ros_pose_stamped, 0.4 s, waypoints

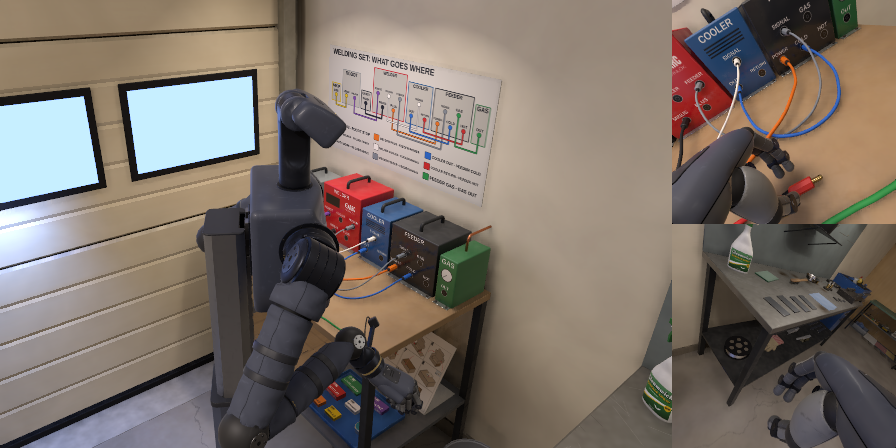R 289 -201 984, 16 11 -98, 86 -50 9, 23, tips 15 28 124, 24 66 126, 6 66 125, -10 41 66, -22 39 60. L 115 555 862, 12 -14 -98, -87 -49 -3, 23, tips 15 -28 124, 24 -66 125, 6 -65 125, -9 -40 66, -21 -39 60. Base. Camera -27 -1143 1938, 13 89 -44, 99 -14 3
right_pose: {position: {x: 0.2891, y: -0.2010, z: 0.9835}, orientation: {x: -0.861, y: -0.499, z: -0.095, w: 0.006}}
right_gripper: {position: 0.0230}
right_thumb: {thumb_x: 0.0150, thumb_y: 0.0279, thumb_z: 0.1244}
right_index: {index_x: 0.0243, index_y: 0.0658, index_z: 0.1257}
right_middle: {middle_x: 0.0062, middle_y: 0.0659, middle_z: 0.1254}
right_ring: {ring_x: -0.0097, ring_y: 0.0407, ring_z: 0.0661}
right_little: {little_x: -0.0215, little_y: 0.0389, little_z: 0.0596}
left_pose: {position: {x: 0.1152, y: 0.5552, z: 0.8619}, orientation: {x: 0.859, y: -0.504, z: 0.085, w: 0.030}}
left_gripper: {position: 0.0228}
left_thumb: {thumb_x: 0.0149, thumb_y: -0.0279, thumb_z: 0.1244}
left_index: {index_x: 0.0237, index_y: -0.0659, index_z: 0.1254}
left_middle: {middle_x: 0.0063, middle_y: -0.0655, middle_z: 0.1250}
left_ring: {ring_x: -0.0095, ring_y: -0.0402, ring_z: 0.0660}
left_little: {little_x: -0.0214, little_y: -0.0388, little_z: 0.0597}
base: {forward: 0.0000, left: 0.0000, turn_left: 0.000}

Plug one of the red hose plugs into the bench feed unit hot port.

right_pose: {position: {x: 0.2893, y: -0.2000, z: 0.9840}, orientation: {x: -0.861, y: -0.500, z: -0.095, w: 0.006}}
right_gripper: {position: 0.0231}
right_thumb: {thumb_x: 0.0151, thumb_y: 0.0279, thumb_z: 0.1244}
right_index: {index_x: 0.0243, index_y: 0.0654, index_z: 0.1257}
right_middle: {middle_x: 0.0066, middle_y: 0.0659, middle_z: 0.1254}
right_ring: {ring_x: -0.0097, ring_y: 0.0409, ring_z: 0.0655}
right_little: {little_x: -0.0213, little_y: 0.0389, little_z: 0.0597}
left_pose: {position: {x: 0.1156, y: 0.5545, z: 0.8327}, orientation: {x: 0.857, y: -0.508, z: 0.085, w: 0.030}}
left_thumb: {thumb_x: 0.0150, thumb_y: -0.0282, thumb_z: 0.1246}
left_index: {index_x: 0.0237, index_y: -0.0654, index_z: 0.1254}
left_middle: {middle_x: 0.0063, middle_y: -0.0655, middle_z: 0.1258}
left_little: {little_x: -0.0212, little_y: -0.0388, little_z: 0.0597}
